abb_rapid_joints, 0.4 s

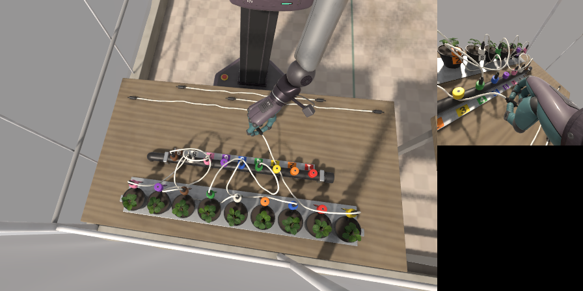R joints -38 56 -21 108 98 -26 -12, 548 53 107, 23 1 -97, 51 -85 12, 0, tips 17 37 105, 18 58 107, 7 46 62, -10 43 55, -23 42 50. Torso joints 799. Base. Camera 865 16 909, -30 -11 -95, -15 99 -7
MoveAbsJ [-38.0,55.8,-20.7,107.8,98.2,-26.1,-11.9], vmax, fine, tool0;
g_MoveTo 0.2;
Set_thumb [17.1,36.9,105.3];
Set_index [18.3,58.4,107.5];
Set_middle [6.5,45.8,61.9];
Set_ring [-10.1,43.4,55.2];
Set_little [-22.7,41.9,50.1];
Set_torso [799.3];
Set_base [0.0,0.0,0.0];

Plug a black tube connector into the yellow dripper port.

MoveAbsJ [-46.1,57.2,-25.7,110.3,71.4,-33.0,43.4], vmax, fine, tool0;
g_MoveTo 0.0;
Set_thumb [20.0,51.8,97.4];
Set_index [22.3,42.3,96.5];
Set_middle [6.6,44.8,62.9];
Set_ring [-10.2,43.5,55.2];
Set_little [-21.7,41.9,51.1];
